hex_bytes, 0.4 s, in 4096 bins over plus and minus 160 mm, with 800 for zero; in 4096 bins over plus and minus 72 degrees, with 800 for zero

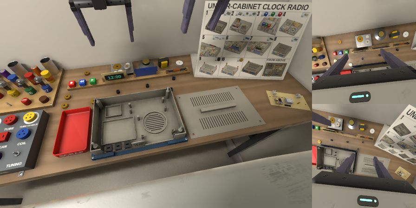R 121 183 399, -5 99 14, 97 1 24, 75. L -157 261 466, -3 99 15, 98 0 20, 128. Base. Head -10 55. Camera 463, 0 82 57, 100 0 0

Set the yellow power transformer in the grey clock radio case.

B30745B6D8068757CC6AE960807C2480785D7F4000800800800800800
